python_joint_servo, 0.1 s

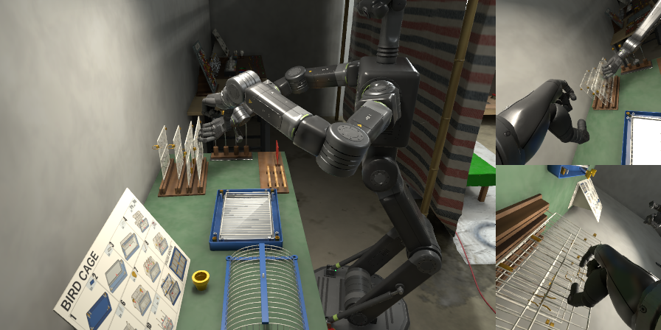R joints 80 20 -113 56 50 26 -43, 702 -17 195, 94 29 -17, -30 95 0, 23, tips 17 20 107, 17 72 108, 6 44 63, -10 42 57, -22 41 52. L joints 77 75 -59 106 102 -53 -12, 489 292 377, 26 -22 -94, -72 61 -34, 28, tips 16 -17 106, 16 -77 108, 6 -44 74, -10 -40 66, -21 -39 60. Torso joints 379. Base. Camera 131 1292 752, 23 -87 -44, -97 -25 -2
right.servo_j([1.402, 0.350, -1.968, 0.977, 0.881, 0.453, -0.755])
right.gripper.move(0.023)
right.move_thumb(0.017, 0.020, 0.107)
right.move_index(0.017, 0.072, 0.108)
right.move_middle(0.006, 0.044, 0.063)
right.move_ring(-0.010, 0.042, 0.057)
right.move_little(-0.022, 0.041, 0.052)
left.servo_j([1.346, 1.305, -1.023, 1.847, 1.779, -0.922, -0.206])
left.gripper.move(0.028)
left.move_thumb(0.016, -0.017, 0.106)
left.move_index(0.016, -0.077, 0.108)
left.move_middle(0.006, -0.044, 0.074)
left.move_ring(-0.010, -0.040, 0.066)
left.move_little(-0.021, -0.039, 0.060)
torso.move(0.379)
base.move(0.000, 0.000, 0.000)

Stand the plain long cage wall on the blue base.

right.servo_j([1.459, 0.379, -1.971, 1.043, 0.884, 0.414, -0.730])
right.gripper.move(0.008)
right.move_thumb(0.017, 0.026, 0.105)
right.move_index(0.018, 0.066, 0.106)
right.move_middle(0.006, 0.045, 0.062)
right.move_ring(-0.011, 0.042, 0.056)
right.move_little(-0.021, 0.041, 0.052)
left.servo_j([1.345, 1.306, -1.024, 1.849, 1.777, -0.920, -0.205])
left.gripper.move(0.029)
left.move_ring(-0.010, -0.040, 0.065)
left.move_little(-0.021, -0.039, 0.059)
